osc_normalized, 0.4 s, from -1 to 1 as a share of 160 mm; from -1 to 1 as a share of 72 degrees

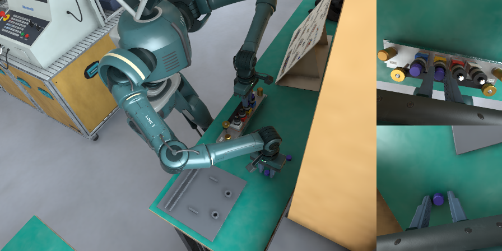R 522 -159 16, 1 0 -100, -99 11 -1, 32. L 358 60 110, 1 1 -100, -11 -99 -1, 19. Base. Camera 669 -676 961, -43 48 -76, 86 49 -17

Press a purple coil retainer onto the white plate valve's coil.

[0.000, 0.000, 0.000, 0.000, 0.000, 0.000, 0.80, 0.000, 0.005, 0.022, 0.000, 0.000, 0.000, 0.80, 0.000, 0.000, 0.000]
